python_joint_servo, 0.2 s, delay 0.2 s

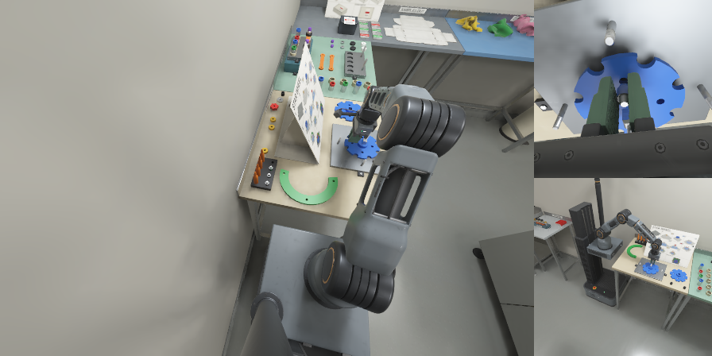R joints 7 42 80 0 57 -97, 598 -66 63, 1 0 -100, 100 -1 1, 14. Torso joints 480. Base. Head 12 60. Camera 5 180 641, 49 10 -87, 21 -98 0
arm.servo_j([0.125, 0.739, 1.400, 0.006, 0.994, -1.692])
arm.gripper.move(0.014)
torso.move(0.480)
base.move(0.000, 0.000, 0.000)
head.move(0.210, 1.049)

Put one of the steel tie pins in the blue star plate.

arm.servo_j([0.124, 0.758, 1.401, 0.006, 0.974, -1.691])
arm.gripper.move(0.000)
